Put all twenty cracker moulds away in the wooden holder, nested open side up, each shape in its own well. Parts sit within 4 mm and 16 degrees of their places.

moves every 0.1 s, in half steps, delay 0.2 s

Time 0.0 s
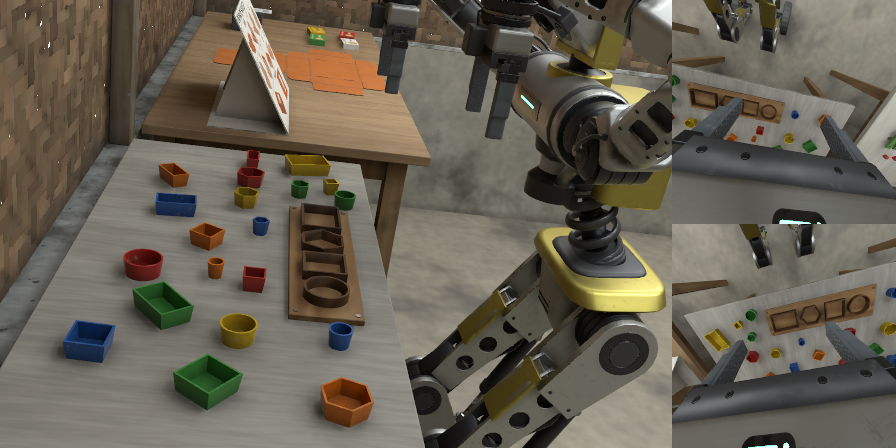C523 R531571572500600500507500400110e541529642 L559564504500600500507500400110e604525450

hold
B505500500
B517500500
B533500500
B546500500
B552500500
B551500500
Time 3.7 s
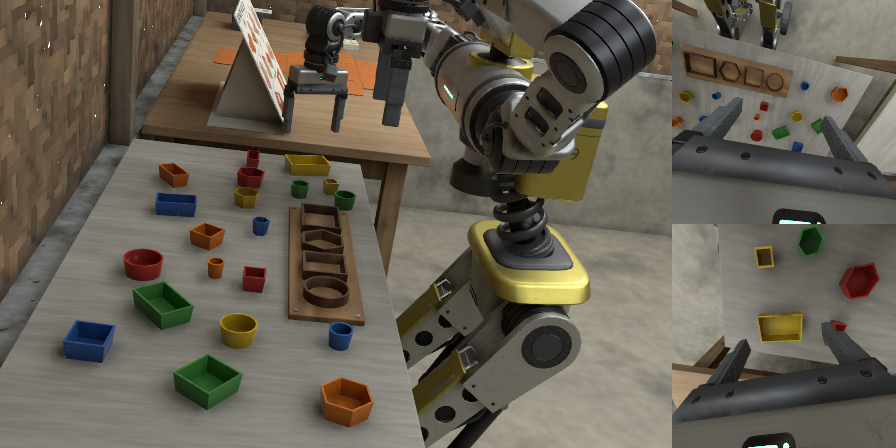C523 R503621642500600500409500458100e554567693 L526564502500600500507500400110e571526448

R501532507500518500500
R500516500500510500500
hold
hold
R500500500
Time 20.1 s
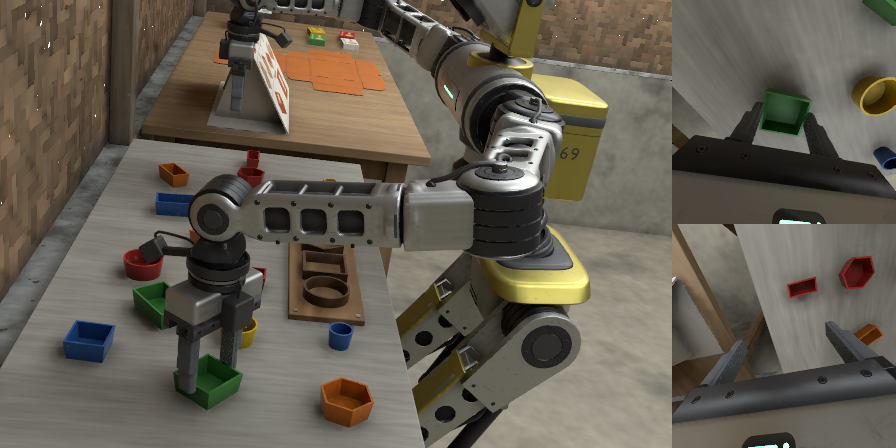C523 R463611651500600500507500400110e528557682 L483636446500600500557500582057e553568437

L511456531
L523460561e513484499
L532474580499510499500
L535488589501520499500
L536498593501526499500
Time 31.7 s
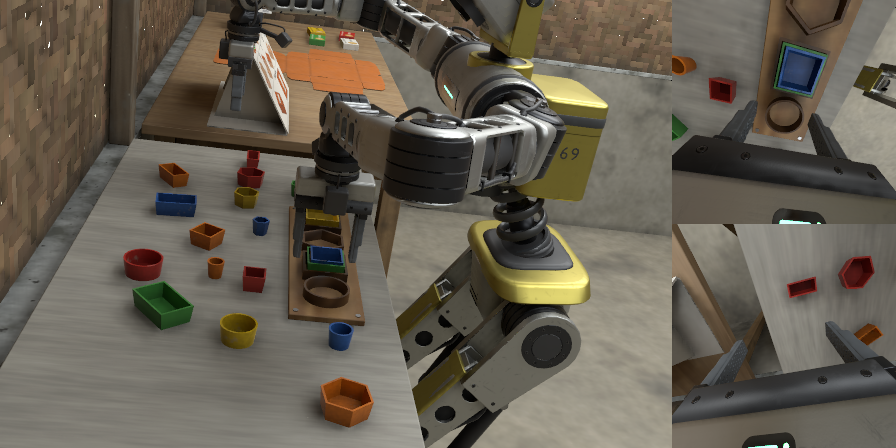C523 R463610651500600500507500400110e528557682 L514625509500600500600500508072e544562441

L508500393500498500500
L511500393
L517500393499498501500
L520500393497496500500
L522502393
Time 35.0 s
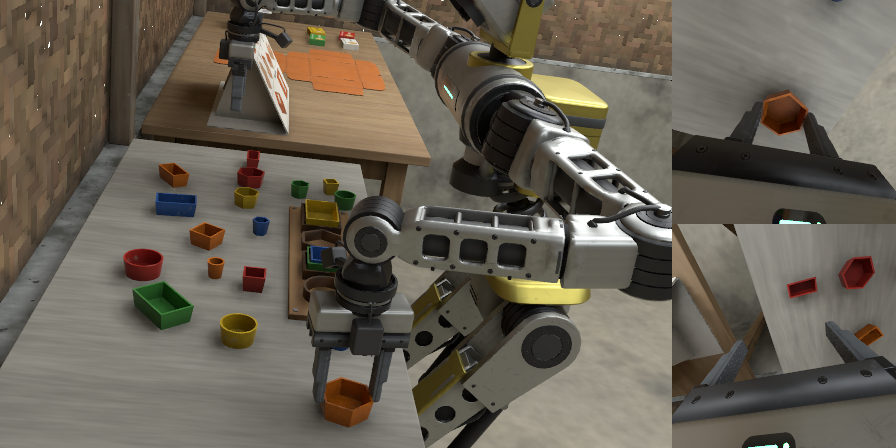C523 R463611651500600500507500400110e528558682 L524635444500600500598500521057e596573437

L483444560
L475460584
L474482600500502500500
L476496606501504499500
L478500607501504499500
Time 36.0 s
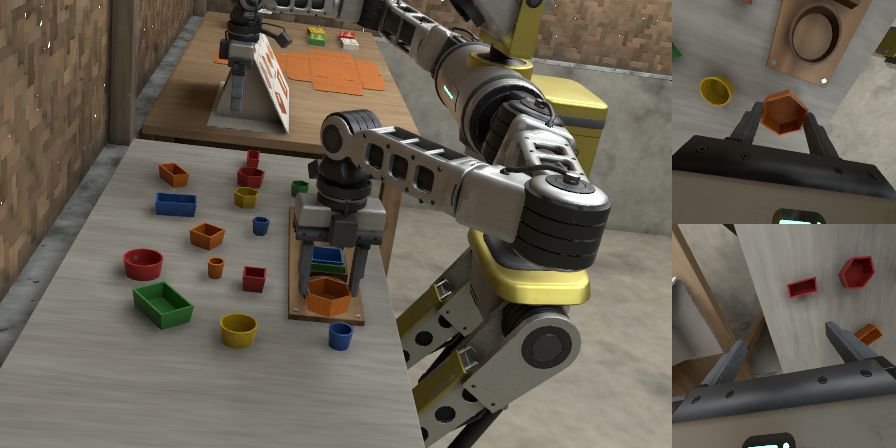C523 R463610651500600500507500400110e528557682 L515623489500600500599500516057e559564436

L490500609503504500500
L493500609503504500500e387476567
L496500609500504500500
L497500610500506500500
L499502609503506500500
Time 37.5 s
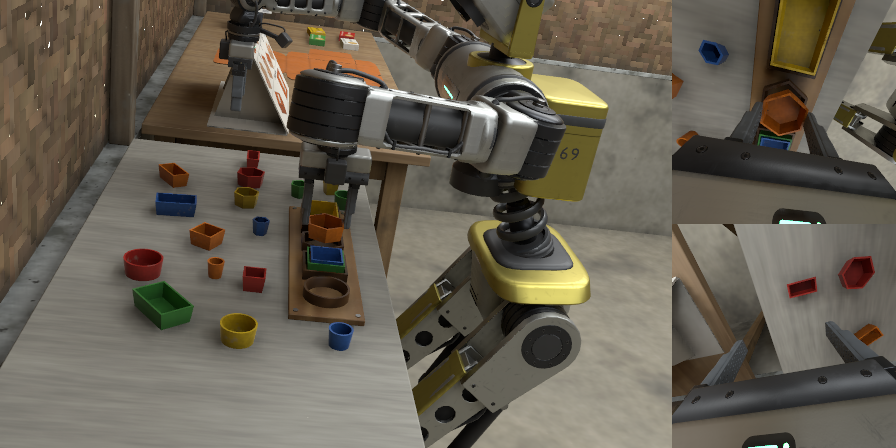C523 R463611651500600500507500400110e528558682 L514627550500600500600500506057e507559479

L499510499
L497520500
L499522501
L500520500
L500518500
L500512500
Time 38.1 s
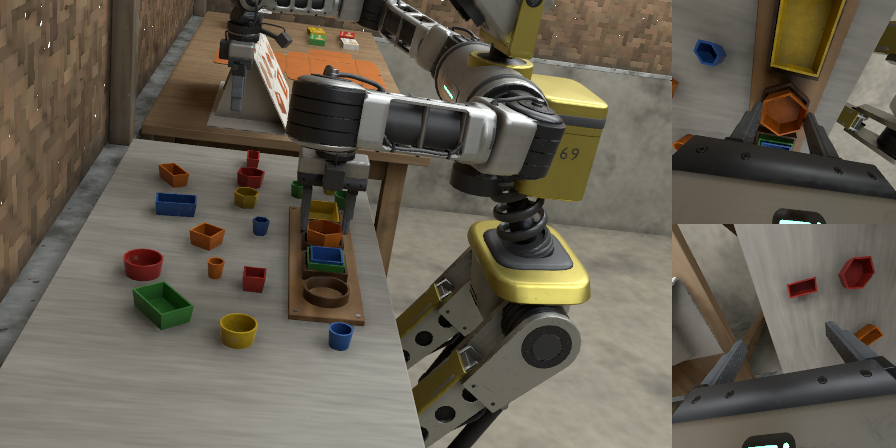C523 R463611651500600500507500400110e528558682 L514631550500600500600500506057e507561479

hold
L500500500500500500510
L500500500500500500505
hold
hold
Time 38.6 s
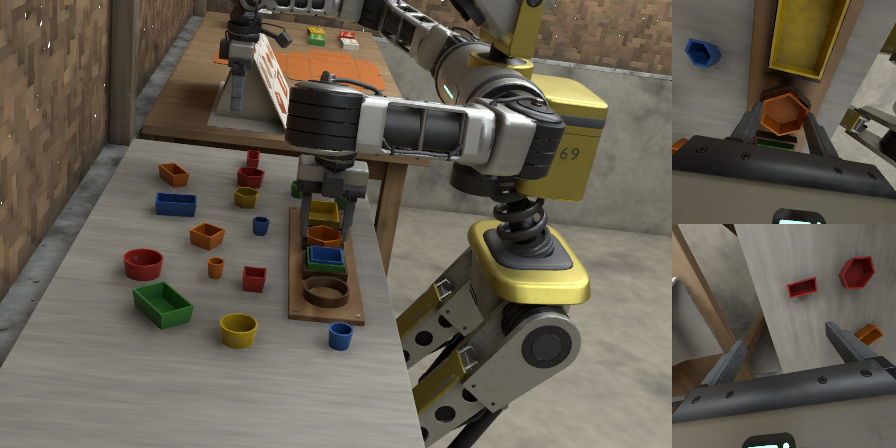C523 R463611651500600500507500400110e528558682 L514633550500600500600500506063e506562480

L500496500
L496482498
L486468497
L453472495500510500500
L421484490500520500494
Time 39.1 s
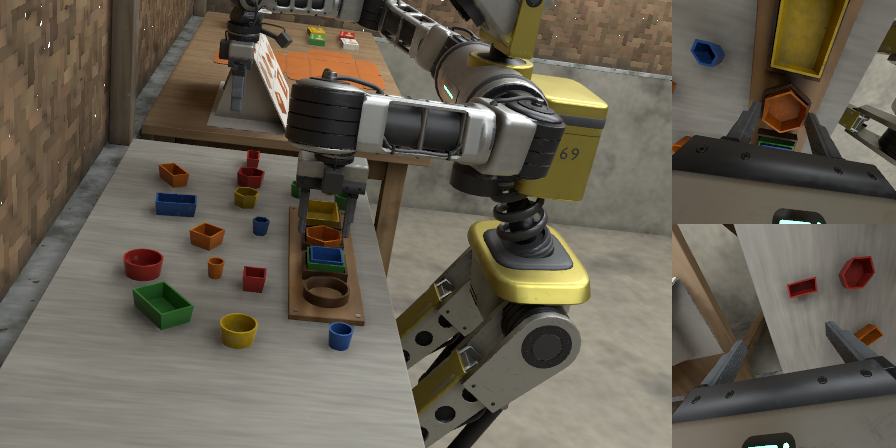C523 R463611651500600500507500400110e528558682 L512629549500600500600500506062e507560479

L403492485500526500500
L398498486500530500500
L398502486500532500500e494506511
L398502486500532500500e493502515
L404504486501532501500
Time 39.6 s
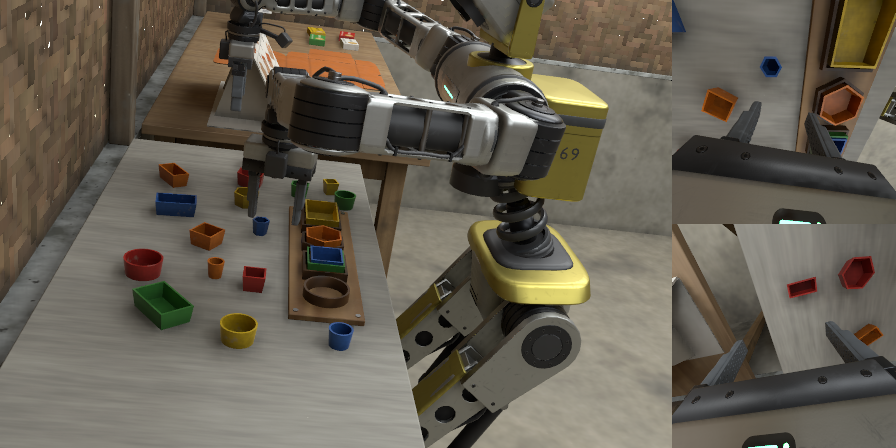C523 R463611651500600500507500400110e528557682 L487627546501600500598499482056e507561478

L417510488500532503500
L439514491499526501500
L462514495500518500500
L483510497501510501500
hold
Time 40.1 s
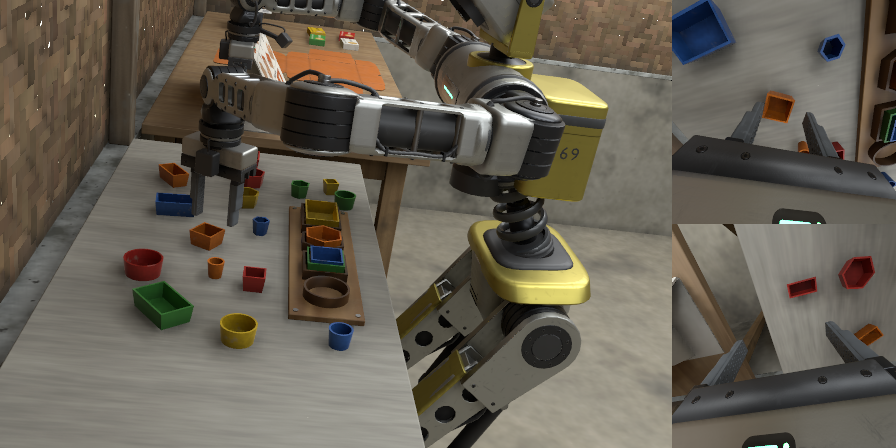C523 R463611651500600500507500400110e528558682 L467630543501600500591499458056e505564483

hold
hold
L499508501
L499518501
L500522500
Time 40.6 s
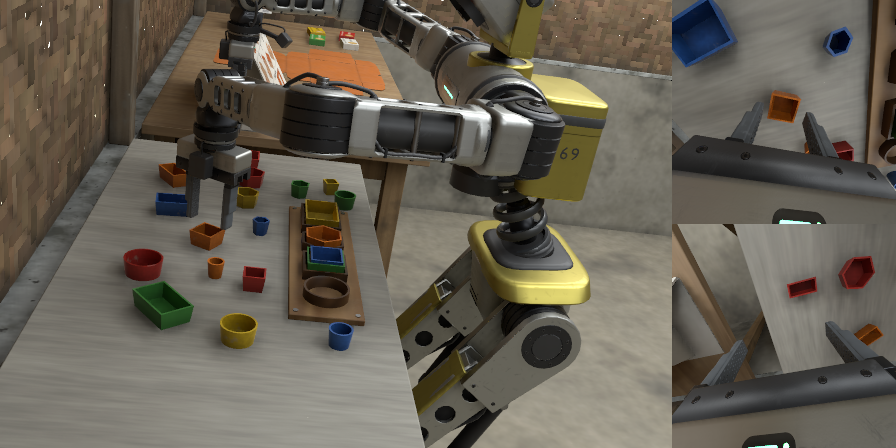C523 R463611651500600500507500400110e528558682 L466631543500600500590500456056e505564483

L500518500
L500510500
hold
hold
L500500500500500500482
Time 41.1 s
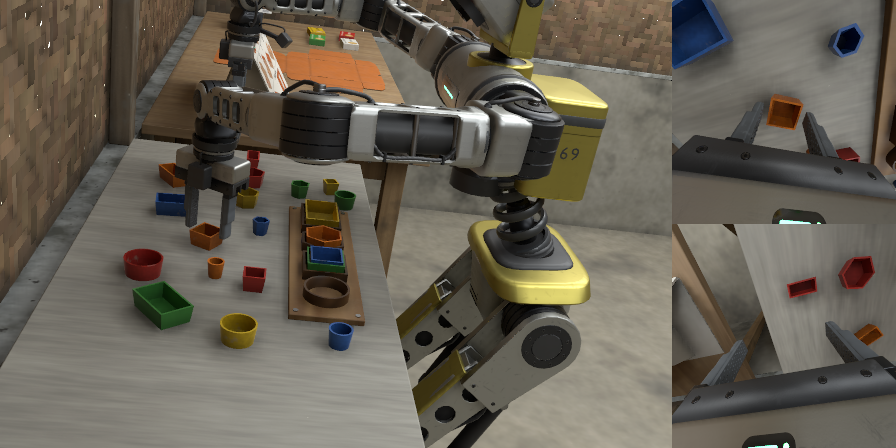C523 R463611651500600500507500400110e528558682 L466635543500600500590500456056e505567484

hold
hold
hold
L500490500500500500496
L500474500
L513456496
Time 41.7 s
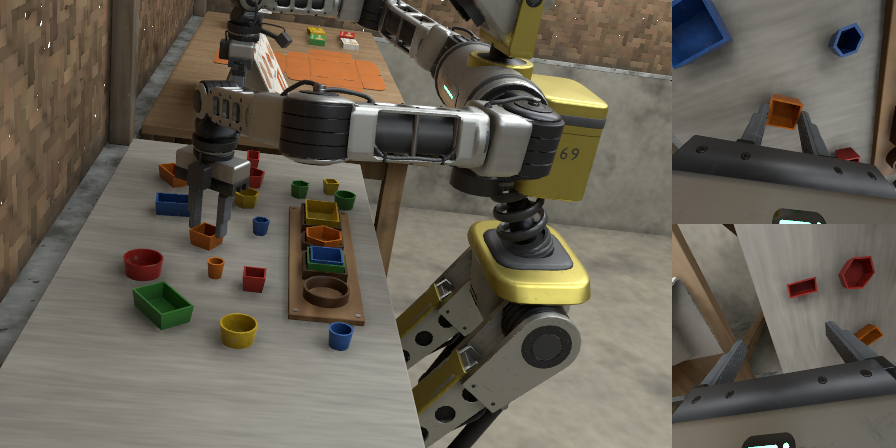C523 R463611651500600500507500400110e528558682 L466635543500600500590500456041e505566484

L533442491
L556448483499496499500
L578466478499486499500
L591486471500476500500
L596496470500470500500e535486444
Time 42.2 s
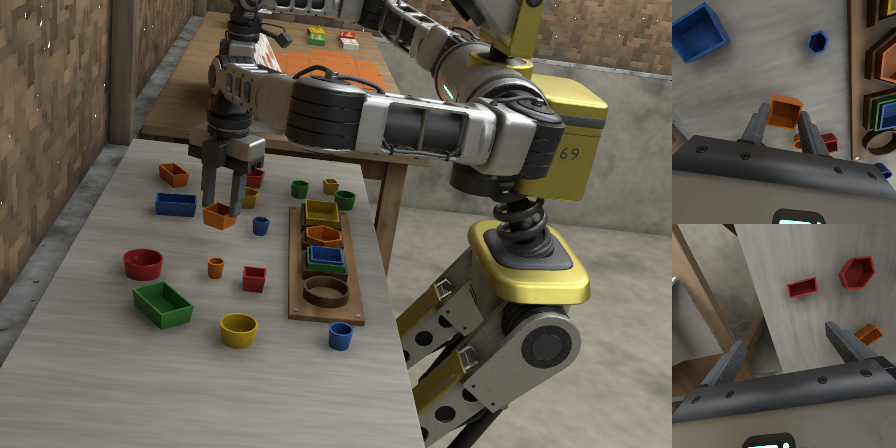C523 R463611651500600500507500400110e528558682 L475623541500600500591500459041e509559475

L595500473499468499500e532484456
L595502473500468497500
L591502474500468497500
L584504475499468499500
L567506480499470499500
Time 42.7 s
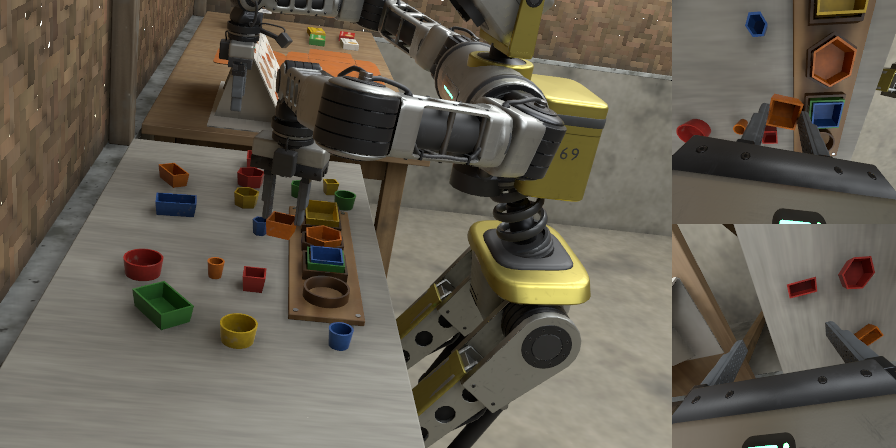C523 R463611651500600500507500400110e528558682 L499621533499600500599501483041e516557464

L547508486500478500500
L526506492500486500500
L510504496
hold
hold
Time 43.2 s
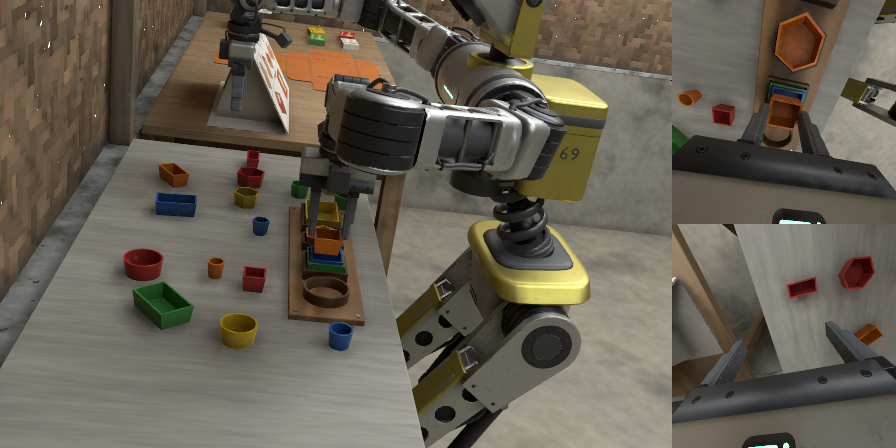C523 R463611651500600500506500400110e528558682 L515623528500600500600500507041e522557457

hold
L500510503
L500522503
L499528501
L500530500
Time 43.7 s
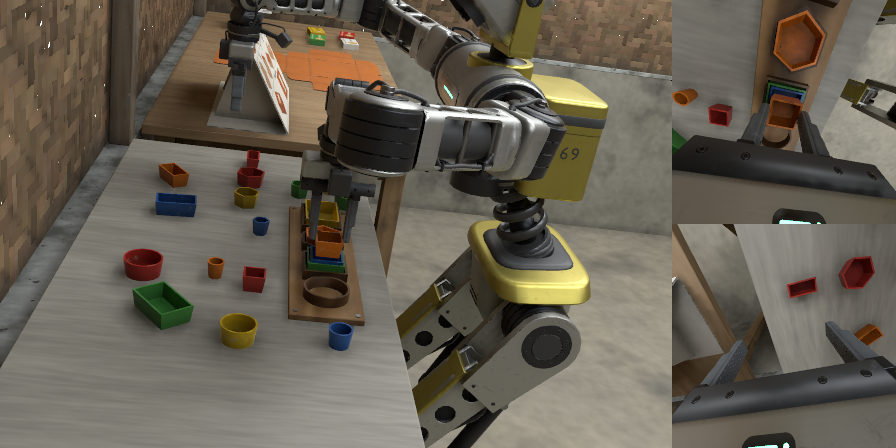C523 R463611651500600500507500400110e528558682 L515625528500600500600500507041e521559458

L500524500
L500516500
hold
L499500499500500500510
L499500499500500500505
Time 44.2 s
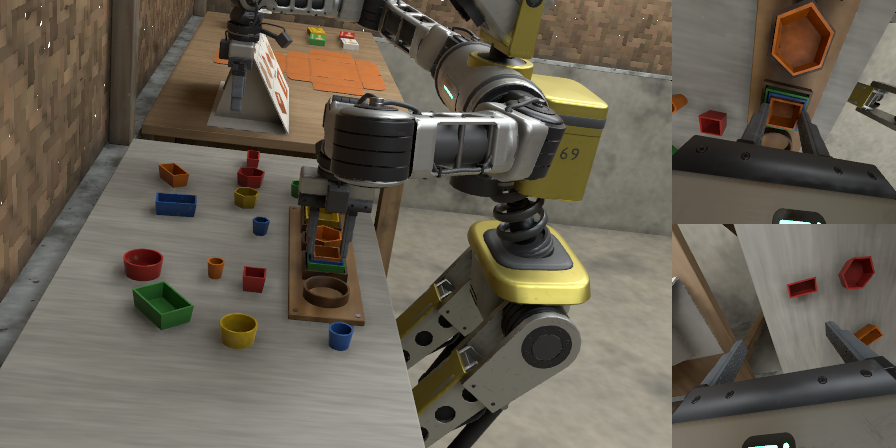C523 R463611651500600500507500400110e528558682 L515630528500600500600500507041e521562458

L500496500
L500482500
L493470496
L467472479e517482486
L437482460e526486478
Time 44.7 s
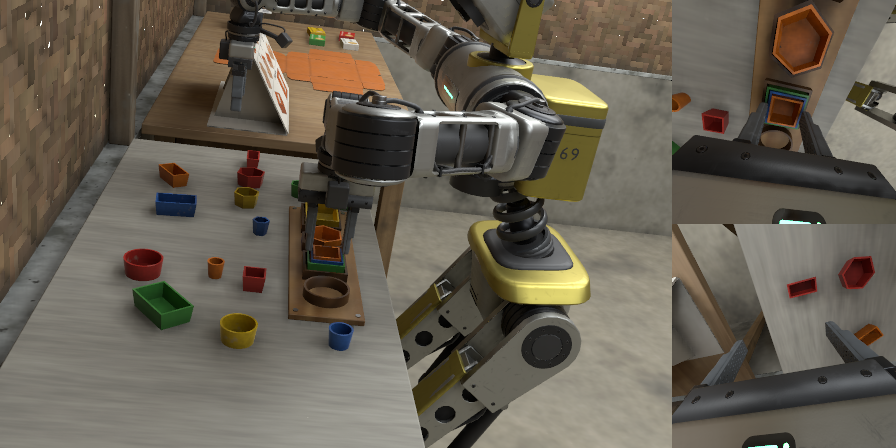C523 R463611651500600500507500400110e528558682 L514627528500600500600500507046e521560457

L423492449500500500503
L421500449500502500500
L428510453
L440520460500502500500
L462526475
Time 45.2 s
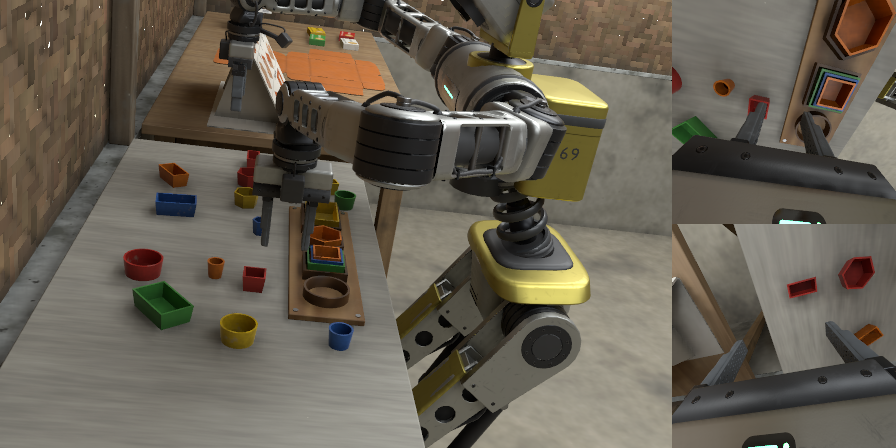C523 R463611651500600500507500400110e528558682 L497625517500600500600500506049e526559453

L480526488
L493516496
hold
hold
hold
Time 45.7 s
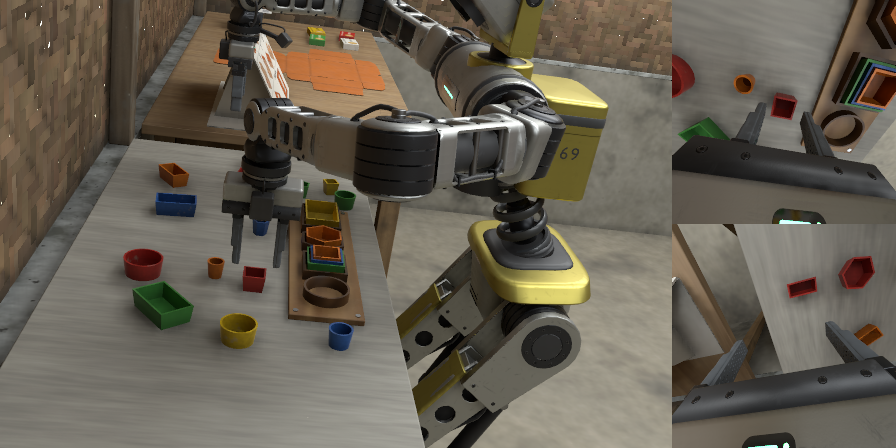C523 R463611651500600500506500400110e528557682 L489630512500600500600500505049e527562452

L500510500
L499520501
L500522500
L500518500
L500510500
hold
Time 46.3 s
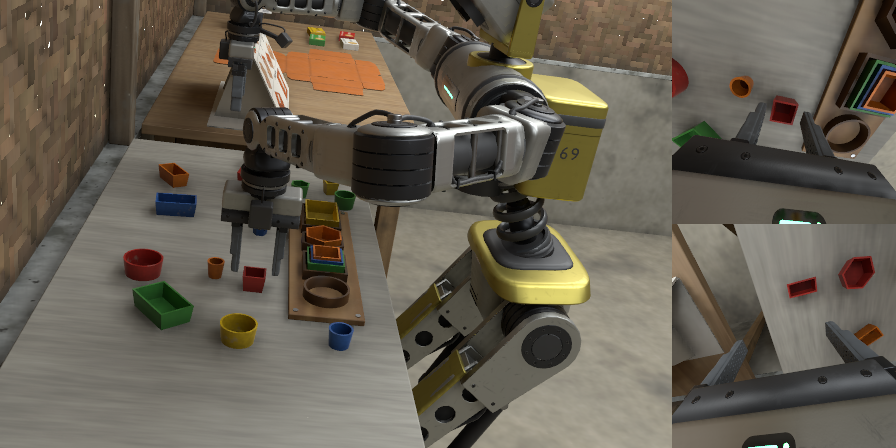C523 R463611651500600500507500400110e528558682 L489634512500600500600500505049e526564452

hold
L501500501500500500481
hold
L500500500
hold
L500490500
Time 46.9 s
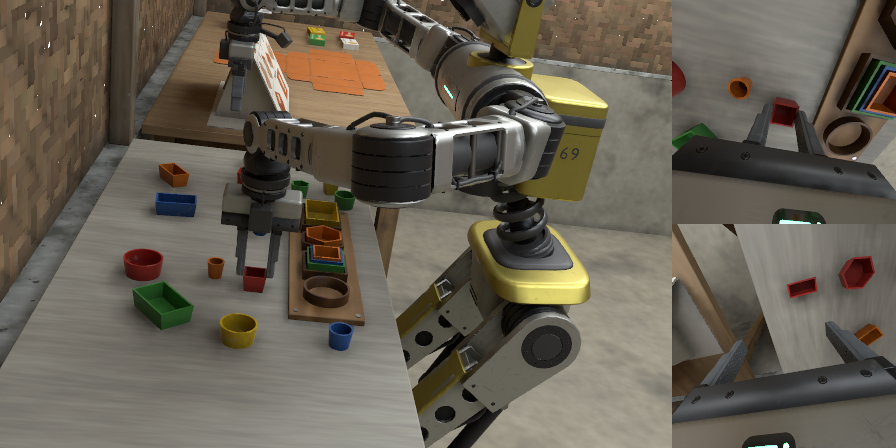C523 R463611651500600500507500400110e528557682 L489635512500600500600500505033e526564452

L500472500500500500496
L510452507
L528434518e506466500
L549442531e503466503
L570466544e497478506
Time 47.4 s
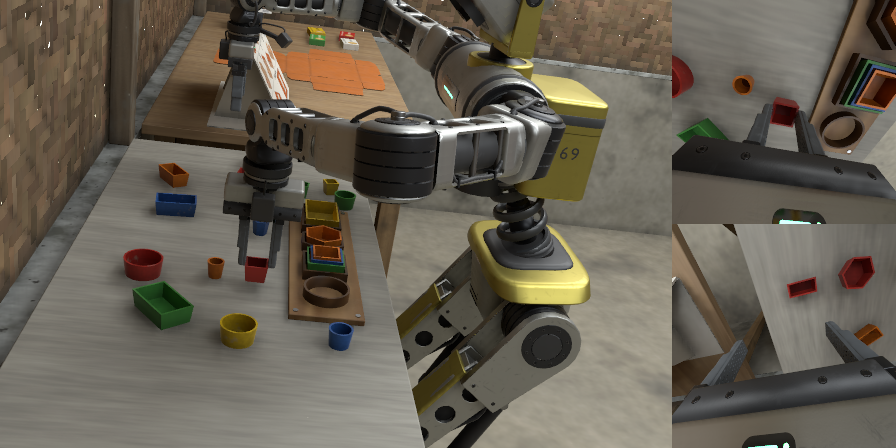C523 R463611651500600500507500400110e528558682 L491627513500600500600500505033e527560452

L581488550
L579500549500498497500
L564504541
L545508529500498500500
L524508516
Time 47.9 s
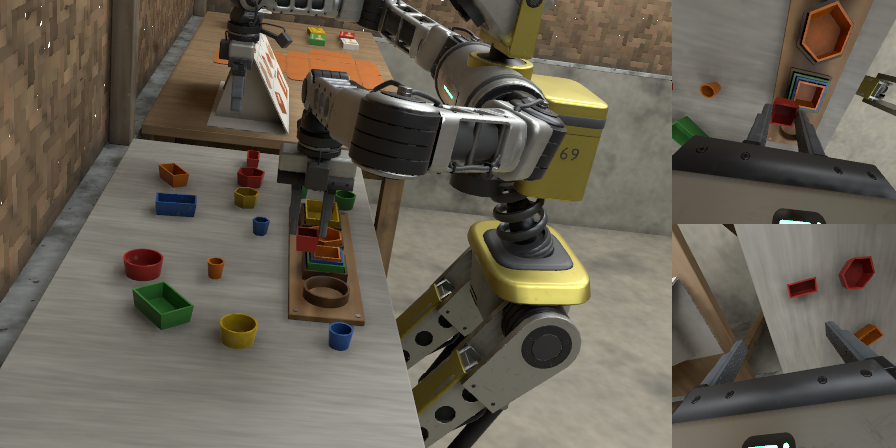C523 R463611651500600500507500400110e528558682 L510621525500600500600500506033e524556456

L508504506
L501502501
hold
L500500500
L500506500
L499516501
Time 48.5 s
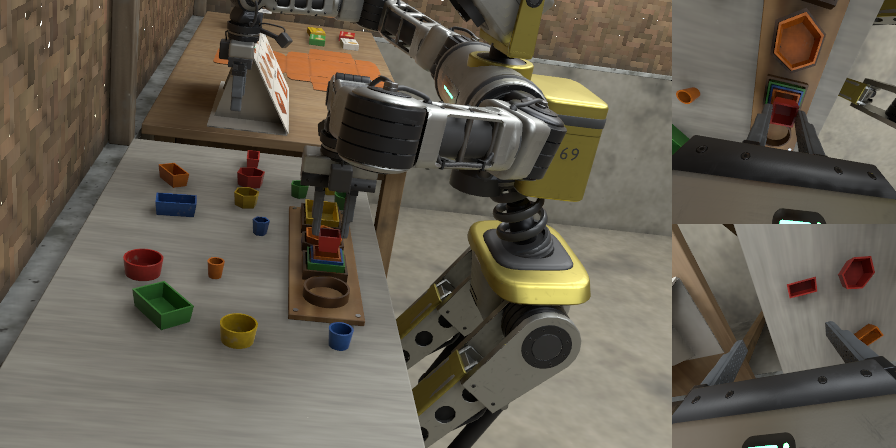C523 R463611651500600500507500400110e528558682 L515622528500600500600500507033e522557457

L499524501
L499530501
L500528500
L500518500
L500510500
